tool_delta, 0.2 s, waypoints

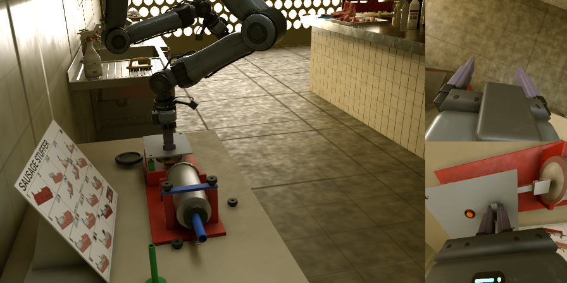R -159 513 1281, 0 100 0, 20 0 -98, 12. L 63 296 1874, 55 77 33, 41 10 -91, 94. Base. Camera 643, -1 37 93, 100 4 0

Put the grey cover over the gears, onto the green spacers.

R500499504501500500488 L500500500 B500500500
